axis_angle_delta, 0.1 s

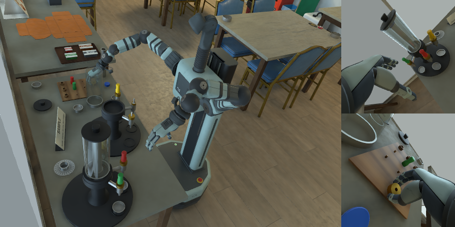R 486 -515 763, 1 0 -100, 100 0 1, 27, tips 13 19 104, 20 58 105, 5 59 106, -8 34 50. L 502 398 1141, 0 0 -100, -100 -6 0, 81, tips 13 10 103, 18 -89 104, 3 -89 105, -11 -90 102. Base. Camera 918 996 1939, -45 -60 -66, -87 47 16

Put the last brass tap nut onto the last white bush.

right position: 0.0 0.1 0.1; gripper: 1.2; thumb: 0.0 1.0 -0.2; index: 0.0 -0.4 -0.1; middle: 0.0 -0.7 -0.2; ring: 0.0 0.1 -0.2
left position: 0.0 0.0 0.0; rotation: -0.80 -0.60 0.02 0.1
base: 0.0 0.0 0.0
